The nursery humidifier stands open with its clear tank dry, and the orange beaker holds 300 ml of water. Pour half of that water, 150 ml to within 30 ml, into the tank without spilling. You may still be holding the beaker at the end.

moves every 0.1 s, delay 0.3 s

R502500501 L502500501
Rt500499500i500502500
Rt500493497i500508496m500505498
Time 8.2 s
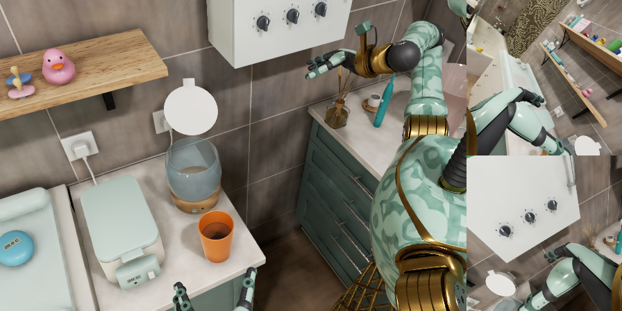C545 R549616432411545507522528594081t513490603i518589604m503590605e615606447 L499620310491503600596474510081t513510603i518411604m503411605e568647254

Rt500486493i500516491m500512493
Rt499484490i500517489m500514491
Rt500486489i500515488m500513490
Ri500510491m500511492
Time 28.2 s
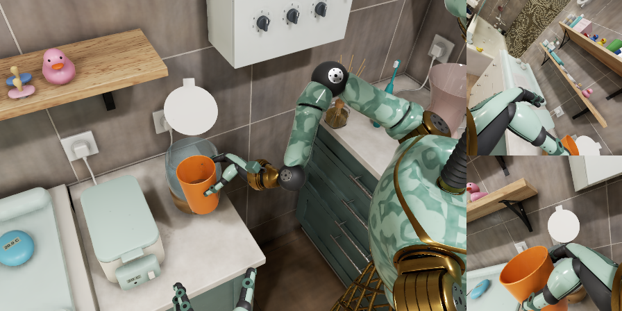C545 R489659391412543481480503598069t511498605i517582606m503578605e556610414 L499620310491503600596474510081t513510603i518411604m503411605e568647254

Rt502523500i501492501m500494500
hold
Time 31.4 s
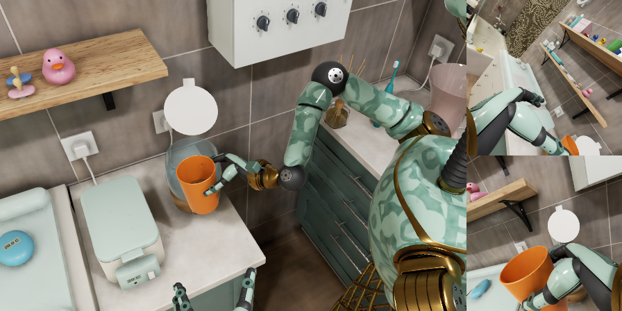C545 R489659391412543481480503598069t511499605i517582606m503578605e556610414 L499620310491503600596474510081t513510603i518411604m503411605e568647254

hold
hold
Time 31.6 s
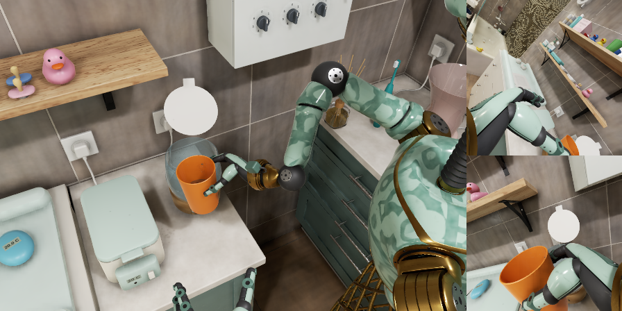C545 R489659391412543481480503598069t511499605i517582606m503578605e556610414 L499620310491503600596474510081t513510603i518411604m503411605e568647254

hold
hold
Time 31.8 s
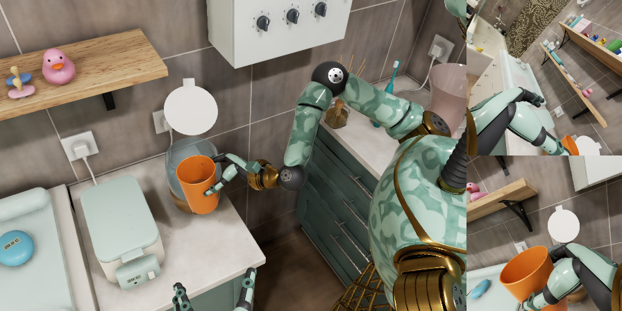C545 R489659391412543481480503598069t511499605i517582606m503578605e556610414 L499620310491503600596474510081t513510603i518411604m503411605e568647254

hold
hold
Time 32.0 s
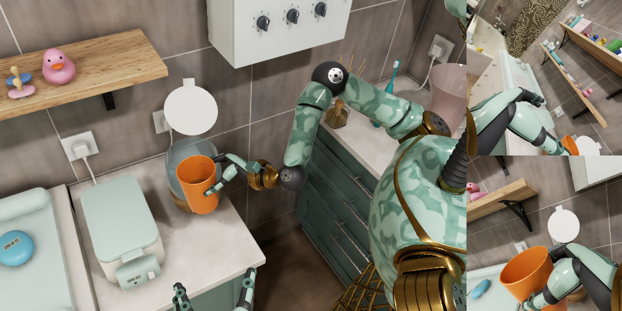C545 R489659391412543481480503598069t511499605i517582606m503578605e556610414 L499620310491503600596474510081t513510603i518411604m503411605e568647254

hold
hold
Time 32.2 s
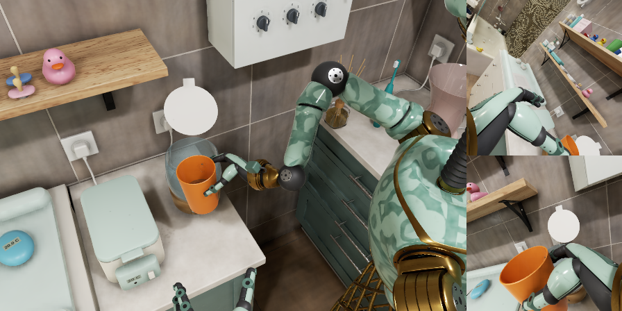C545 R489659391412543481480503598069t511499605i517582606m503578605e556610414 L499620310491503600596474510081t513510603i518411604m503411605e568647254

hold
hold
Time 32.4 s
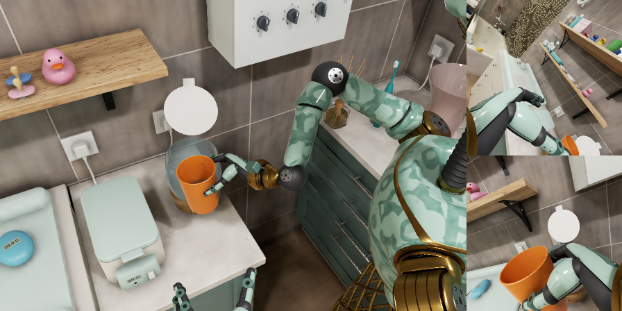C545 R489659391412543481480503598069t511499605i517582606m503578605e556610414 L499620310491503600596474510081t513510603i518411604m503411605e568647254

hold
hold
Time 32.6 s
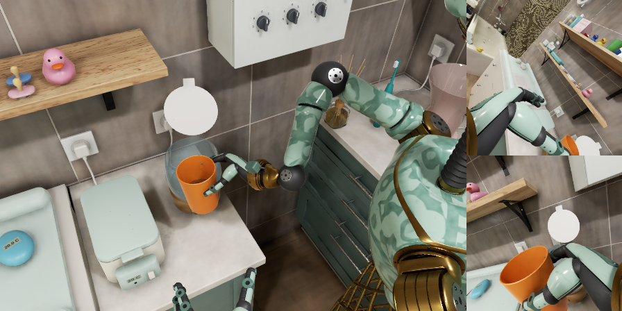C545 R489659391412543481480503598069t511499605i517582606m503578605e556610414 L499620310491503600596474510081t513510603i518411604m503411605e568647254

hold
hold
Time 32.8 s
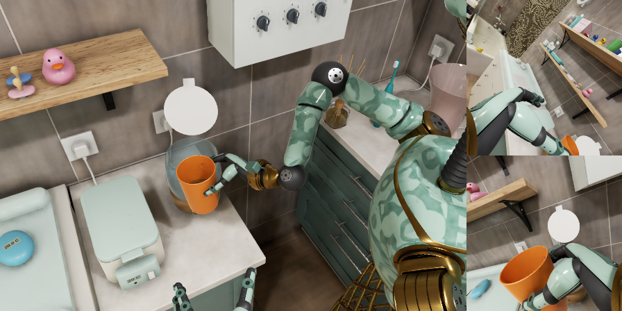C545 R489659391412543481480503598069t511499605i517582606m503578605e556610414 L499620310491503600596474510081t513510603i518411604m503411605e568647254

hold
hold
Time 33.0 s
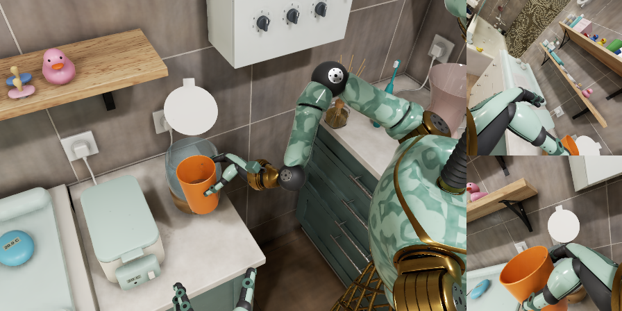C545 R489659391412543481480503598069t511499605i517582606m503578605e556610414 L499620310491503600596474510081t513510603i518411604m503411605e568647254

hold
hold
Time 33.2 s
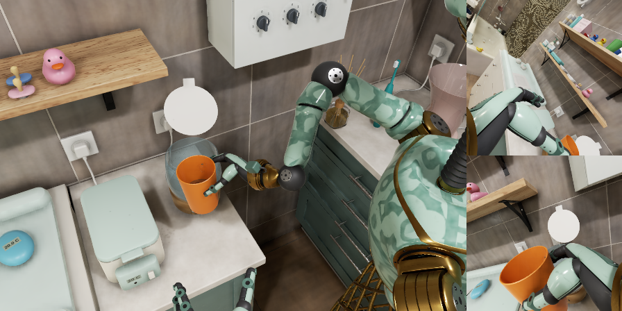C545 R489659391412543481480503598069t511499605i517582606m503578605e556610414 L499620310491503600596474510081t513510603i518411604m503411605e568647254

hold
hold
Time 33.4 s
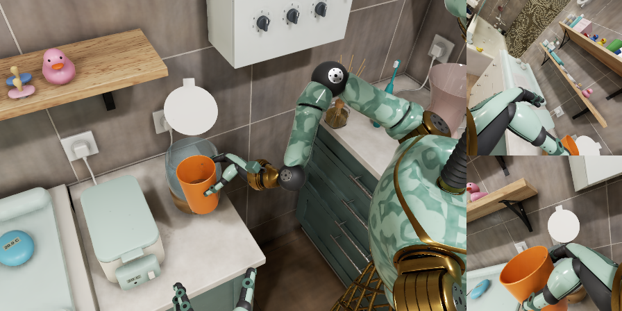C545 R489659391412543481480503598069t511499605i517582606m503578605e556610414 L499620310491503600596474510081t513510603i518411604m503411605e568647254

hold
hold
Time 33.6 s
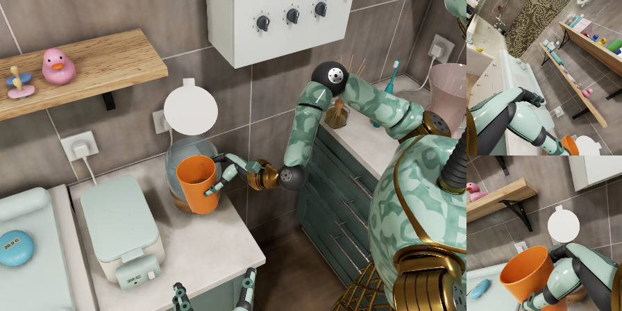C545 R489659391412543481480503598069t511499605i517582606m503578605e556610414 L499620310491503600596474510081t513510603i518411604m503411605e568647254

hold
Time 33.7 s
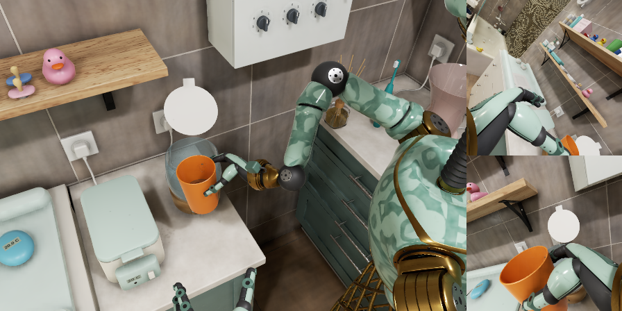C545 R489659391412543481480503598069t511499605i517582606m503578605e556610414 L499620310491503600596474510081t513510603i518411604m503411605e568647254

hold
hold
hold
hold
hold
Rt502523500i501494501
hold
hold
hold
hold
hold
hold
hold
hold
hold
hold
Rt504523500i499494501
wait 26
Rt502523500i500494501
done
